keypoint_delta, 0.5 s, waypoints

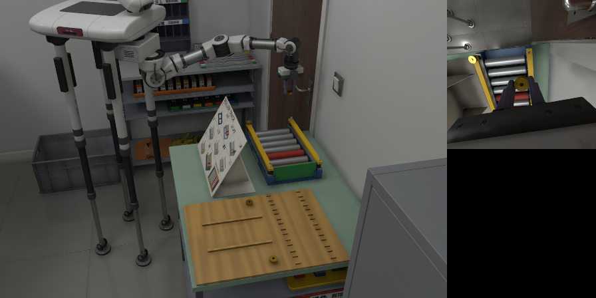R 300 899 1908, -1 100 0, 95 1 31, 27. Base. Camera 1169, -1 54 84, 100 2 0

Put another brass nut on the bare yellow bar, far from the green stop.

R528607542512499491486499507 B500500500
